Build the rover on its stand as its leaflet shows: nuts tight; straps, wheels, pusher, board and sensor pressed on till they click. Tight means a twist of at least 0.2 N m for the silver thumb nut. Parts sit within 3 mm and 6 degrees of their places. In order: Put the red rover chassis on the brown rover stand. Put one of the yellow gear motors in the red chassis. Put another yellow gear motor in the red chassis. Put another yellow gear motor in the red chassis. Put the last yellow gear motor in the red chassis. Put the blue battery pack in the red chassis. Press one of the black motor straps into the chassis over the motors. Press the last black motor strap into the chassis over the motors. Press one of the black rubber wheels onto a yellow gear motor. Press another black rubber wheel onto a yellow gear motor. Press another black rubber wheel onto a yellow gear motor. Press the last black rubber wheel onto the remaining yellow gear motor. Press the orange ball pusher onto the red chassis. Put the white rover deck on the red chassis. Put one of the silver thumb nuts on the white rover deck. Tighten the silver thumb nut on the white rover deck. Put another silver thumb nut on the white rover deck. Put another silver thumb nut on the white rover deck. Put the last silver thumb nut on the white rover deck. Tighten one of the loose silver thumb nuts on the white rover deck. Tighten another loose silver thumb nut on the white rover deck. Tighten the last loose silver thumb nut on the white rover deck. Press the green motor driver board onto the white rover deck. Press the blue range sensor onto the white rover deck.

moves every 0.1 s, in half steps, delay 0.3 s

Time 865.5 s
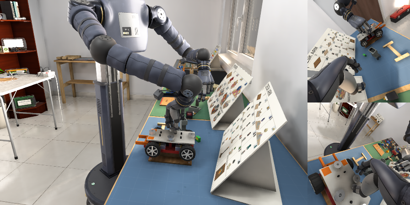C519 R517590435501600501455500589036t515521624i524572625m506573625r490540566l478539559e461515434 L556580498500600500507500600037t514480625i523427625m507427625r490460566l479461559e556539601

R500502500497414501500
R500504500497448501500
R499504497497474501500
hold
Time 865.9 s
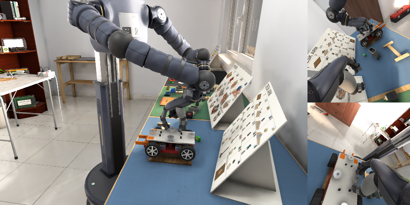C519 R517590436500600501410500543036t515521624i524572625m506573625r490540566l478539559e470512439 L556580498500600500507500600037t514480625i523427625m507427625r490460566l479461559e556539601

R500500500
hold
hold
hold
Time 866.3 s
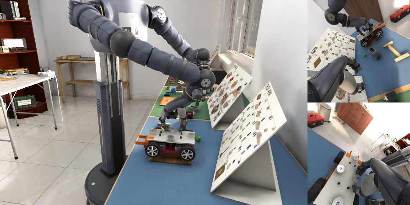C519 R517591435500600500403500526036t515521624i524572625m506573625r490540566l478539559e472512440 L556580498500600500507500600037t514480625i523427625m507427625r490460566l479461559e556539601

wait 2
Rt500508500i500491500m500492500
Rt500511500i500488500m500488500
R500500500500502500500t500503500i500497500m500497500
Rt500507498i499497498m500497498r500500499
R500500500500506500500t501516495i498493497m499493496r500500497l501500498
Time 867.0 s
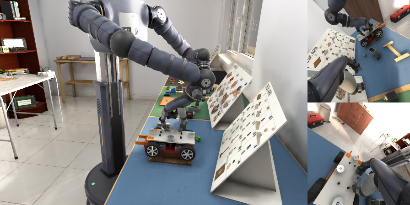C519 R517590435500600500403500526028t515525624i524568626m506569625r490540566l478539559e472512440 L556580498500600500507500600037t514480625i523427625m507427625r490460566l479461559e556539601

R500500500502514501500t503527489i498486495m499486494
R500500500502532501500t503524491i498488496m499488495r500500497l501501497
R500498500500552500500t502518494i499490498m500490497r500500497
R498498499498574499500i498490497l500500498e478506482
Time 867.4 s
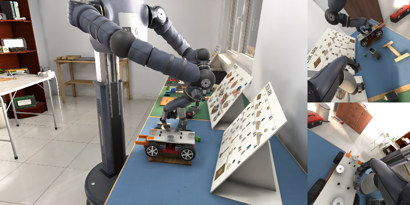C519 R517591435500600500404500528018t515532623i524564625m506566624r490540565l478539559e472512440 L556580498500600500507500600037t514480625i523427625m507427625r490460566l479461559e556539601

R498500499500594500500r500500497l500500498
R500500500500604500500t502517494l500500498
R500500500501600498500t502516494m500491496r500500497l500501498e423510453
R501500498501580498500t503519493i499489497m500490496l500501498
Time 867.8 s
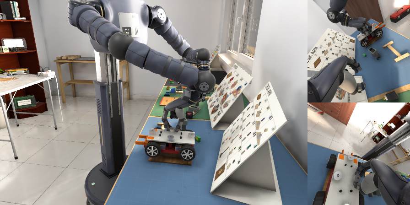C519 R517590435500600500422500562016t515533623i524563625m506565625r491540561l479540556e469514439 L556580498500600500507500600037t514480625i523427625m507427625r490460566l479461559e556539601

R503500499500556500500t502517494i499490497m500491496r499501498l500501498
R504498500500540500500t504519493i498489496m499489495l500501498
R504500500499532497500t505522492i497488496m499487495
R503500499499524497500t505523491r500501499
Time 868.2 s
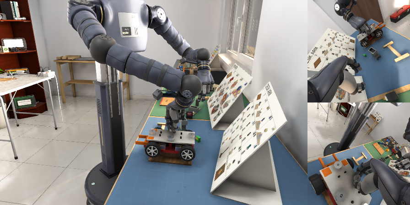C519 R516591435499600501481499598016t514533623i524563625m506565625r491540558l479541553e455516431 L556580498500600500507500600037t514480625i523427625m507427625r490460566l479461559e556539601

R503498499500520500500
R506500499500518500500r500502499
R506500499498518499500t506522492
R506500499498518499500
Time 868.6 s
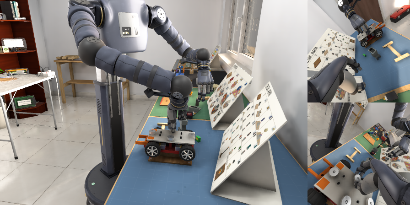C519 R516590435500600501508499600016t513533623i524563625m506565625r490541557l478542551e447517428 L556580498500600500507500600037t514480625i523427625m507427625r490460566l479461559e556539601

R506500499499516497500t507521492m500488495
R506500499499514497500
R506500499500514500500t507520493i498489496m500489495
R506500499500514500500e490494494
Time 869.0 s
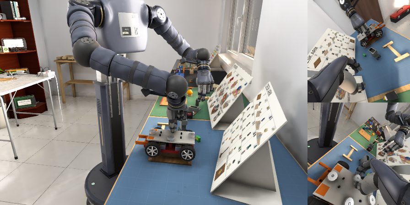C519 R516590435499600500520500598016t513533623i524563625m506565625r490543556l478542551e444518427 L556580498500600500507500600037t514480625i523427625m507427625r490460566l479461559e556539601

R506500499498514499500
R506500499498512499500
R504500498498512499500t508519493i497490497m499490496
R505500496498512499500
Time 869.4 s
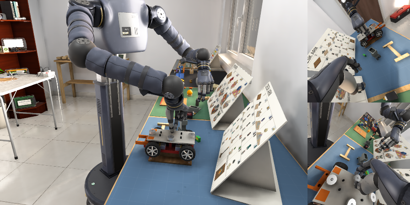C519 R516590435500600501531499595016t513533623i525563625m507565625r490543556l478542551e440518426 L556580498500600500507500600037t514480625i523427625m507427625r490460566l479461559e556539601

R507500497498510499500
Rt508520493i497489496
R504500498
hold
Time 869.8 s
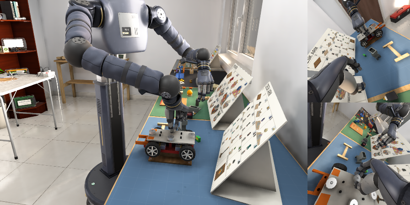C519 R516590435500600501540499592016t514533623i525563625m507565625r490543556l478542551e437518425 L556580498500600500507500600037t514480625i523427625m507427625r490460566l479461559e556539601

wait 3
Rt509520492i496487495
hold
hold
R503500499500502500500t509522491i497486495
R500500500500506500500i498484495
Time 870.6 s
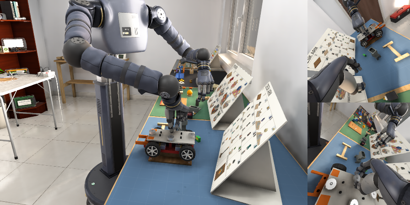C519 R516590435500600501541499591016t514533623i525564625m506564624r490543556l478542551e437518425 L556580498500600500507500600037t514480625i523427625m507427625r490460566l479461559e556539601

R498500499500508500500t507523491
R498500499500508500500
hold
Rt507522492m500494498
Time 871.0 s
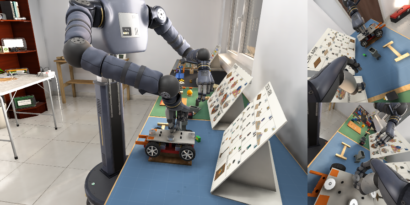C519 R517590435500600501543499590016t516532623i524565625m506561624r490543556l478542551e437518424 L556580498500600500507500600037t514480625i523427625m507427625r490460566l479461559e556539601

hold
Rt506520492m500495498
hold
Rt506519493i497485495m499495498
Rt507518493
R497500501m500496498
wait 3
Rt507519493i497484495m500495499
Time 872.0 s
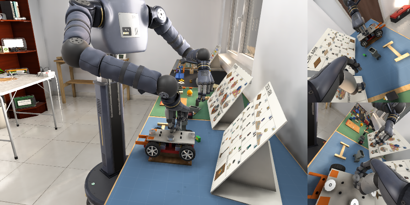C519 R517590435500600501546499589016t516533623i525565625m506562624r490543556l478542551e436518424 L556580498500600500507500600037t514480625i523427625m507427625r490460566l479461559e556539601

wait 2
Rt503510497i498492498m500497499
Rt500501500i500500499m500500499
R498500499t500499500i500502500m500502500
Rt501498500i500503500m500503500
Rt501496500i500503500m500504500
Rt501491500i500506500m500508500r500499502l500499501
Rt500492501i499505500m500508501r500497503l500500503
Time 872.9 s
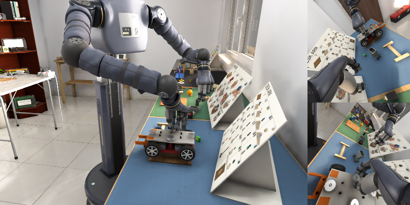C519 R517590435500600501546499589019t515531624i525567625m506563624r490543556l478542551e435518424 L556580498500600500507500600037t514480625i523427625m507427625r490460566l479461559e556539601

Rt499494501i499503500m500505501r500498506l500499504
Rr500499504l501497504
Rl501498505
Rt500499500r500500502
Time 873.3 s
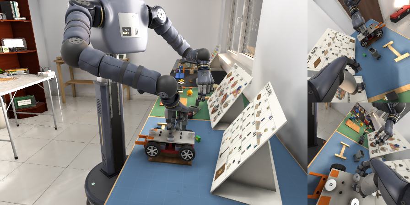C519 R516590435500600501546499589033t516524624i525573625m506571624r490541558l478541552e435518424 L556580498500600500507500600037t514480625i523427625m507427625r490460566l479461559e556539601

Rr500500502
R500492500r500500502l500500502
R500482500r500500502
R500474500r500500502
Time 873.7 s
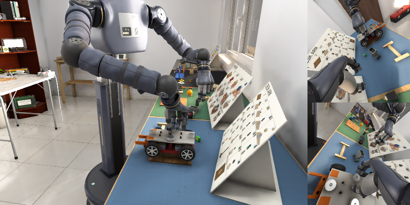C519 R517590435500600501546499589037t515521624i524573625m506573625r490540563l479539558e435518424 L556580498500600500507500600037t514480625i523427625m507427625r490460566l479461559e556539601

R500472500r500500502
R500480500
R498492499
hold
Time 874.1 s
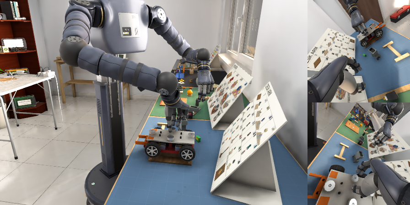C519 R517586435500600501546499589037t515521624i524573625m506573625r490540565l478539560e434516423 L556580498500600500507500600037t514480625i523427625m507427625r490460566l479461559e556539601

hold
hold
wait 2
R502500501
hold
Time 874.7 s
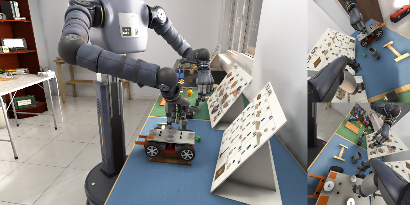C519 R517584435500600501546499589037t515521624i524573625m506573625r490540566l478539560e434515423 L556580498500600500507500600037t514480625i523427625m507427625r490460566l479461559e556539601

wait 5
Le488512497
Le466534491
Le448550485
Le441554478
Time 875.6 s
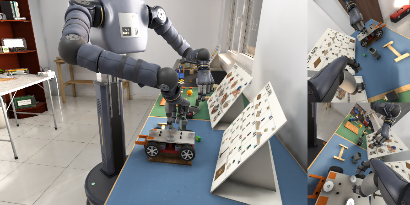C519 R517584435500600501546499589037t515521624i524573625m506573625r490540566l478539560e434515423 L556580498500600500507500600037t514480625i523427625m507427625r490460566l479461559e555540601

Le440552472
Le435550467
Le434546462
L500500500e433542456
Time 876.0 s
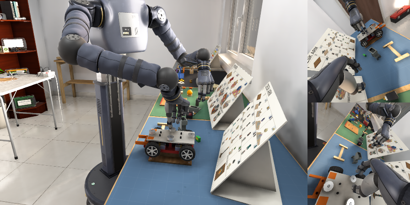C519 R517585435500600501546499589037t515521624i524573625m506573625r490540566l478539560e434515423 L556580498500600500507500600037t514480625i523427625m507427625r490460566l479461559e546549598

Le433536452
Le445526457
hold
hold
